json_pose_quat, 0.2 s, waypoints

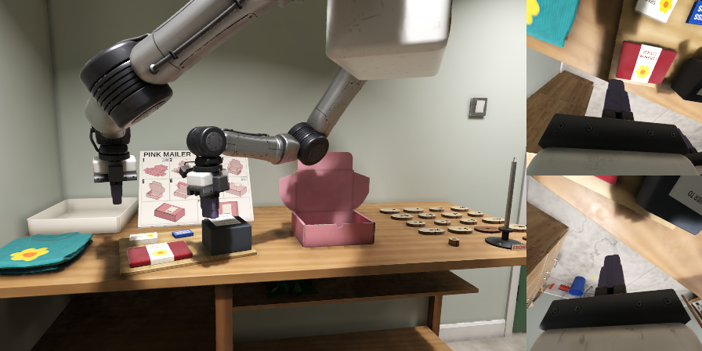R 389 44 155, -3 -2 -100, -14 -99 2, 0. L 620 119 183, 11 -9 -99, -62 -78 0, 0. Base. Camera -64 695 366, 43 -89 -15, -90 -43 1
{"right": {"position": [0.389, 0.044, 0.155], "rotation": [0.010, 0.998, -0.068, -0.014], "gripper": 0.000}, "left": {"position": [0.620, 0.119, 0.183], "rotation": [0.024, 0.941, -0.330, 0.067], "gripper": 0.000}, "base": [0.000, 0.000, 0.000]}

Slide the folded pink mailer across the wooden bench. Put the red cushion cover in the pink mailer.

{"right": {"position": [0.416, 0.035, 0.155], "rotation": [0.045, 0.990, -0.129, -0.016]}, "left": {"position": [0.619, 0.119, 0.184], "rotation": [0.026, 0.941, -0.330, 0.067]}}
